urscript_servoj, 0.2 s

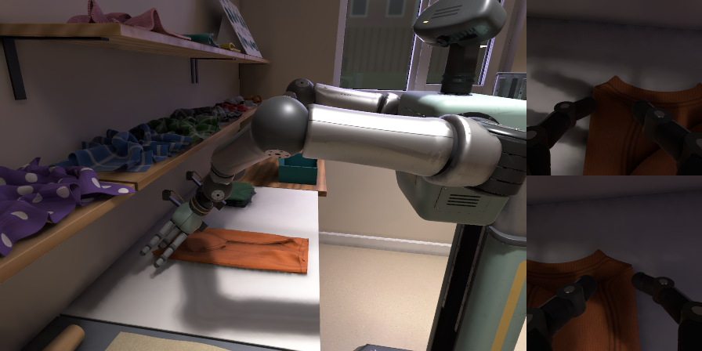R joints 103 10 -127 80 -44 -21 -109, 745 -57 816, 66 1 -75, 1 -100 -1, 30, tips 0 -25 145, 23 103 129, 0 23 146, -23 102 130. L joints 100 13 -124 79 -45 -23 -113, 752 72 808, 66 0 -75, 0 -100 0, 30, tips 0 25 145, 23 -101 131, 0 -23 146, -23 -101 131. Torso joints 623. Base. Camera 364 789 1268, 15 -93 -32, -99 -17 2
servoj([1.8000, 0.1718, -2.2133, 1.4041, -0.7696, -0.3645, -1.9060]) # right
rq_move(194) # right
set_thumb([0.000, -0.025, 0.145]) # right
set_index([0.023, 0.103, 0.129]) # right
set_middle([0.000, 0.023, 0.146]) # right
set_ring([-0.023, 0.102, 0.130]) # right
servoj([1.7494, 0.2187, -2.1616, 1.3830, -0.7771, -0.4053, -1.9764]) # left
rq_move(193) # left
set_thumb([0.000, 0.025, 0.145]) # left
set_index([0.023, -0.101, 0.131]) # left
set_middle([0.000, -0.023, 0.146]) # left
set_ring([-0.023, -0.101, 0.131]) # left
set_torso([0.623])
set_base([0.000, 0.000, 0.0000])

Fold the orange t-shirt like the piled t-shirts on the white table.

servoj([1.7659, 0.1833, -2.1874, 1.3648, -0.7515, -0.3432, -1.9845]) # right
set_ring([-0.023, 0.103, 0.129]) # right
servoj([1.7390, 0.2129, -2.1697, 1.3404, -0.7467, -0.3531, -2.0313]) # left
set_index([0.023, -0.104, 0.128]) # left
set_ring([-0.023, -0.103, 0.128]) # left
set_base([0.000, 0.000, 0.0005])
